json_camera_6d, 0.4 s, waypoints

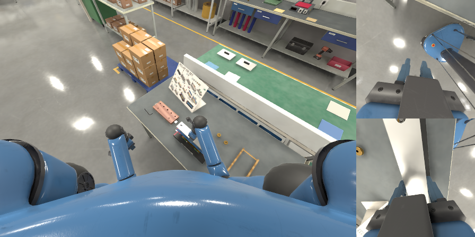R 112 131 820, -1 49 87, -71 61 -35, 56. L -303 177 763, 0 50 87, 80 52 -30, 30. Base. Head 0 60. Camera 928, 0 -50 -87
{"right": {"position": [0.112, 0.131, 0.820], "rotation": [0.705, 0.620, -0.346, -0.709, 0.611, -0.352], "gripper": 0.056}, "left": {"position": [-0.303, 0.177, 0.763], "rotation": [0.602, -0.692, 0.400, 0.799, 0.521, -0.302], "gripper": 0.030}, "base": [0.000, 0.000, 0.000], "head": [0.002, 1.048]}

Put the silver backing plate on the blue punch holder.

{"right": {"position": [0.112, 0.136, 0.828], "rotation": [0.705, 0.620, -0.345, -0.709, 0.611, -0.351], "gripper": 0.046}, "left": {"position": [-0.303, 0.177, 0.762], "rotation": [0.602, -0.692, 0.399, 0.799, 0.521, -0.302], "gripper": 0.030}, "base": [0.000, 0.000, 0.000], "head": [0.002, 1.048]}
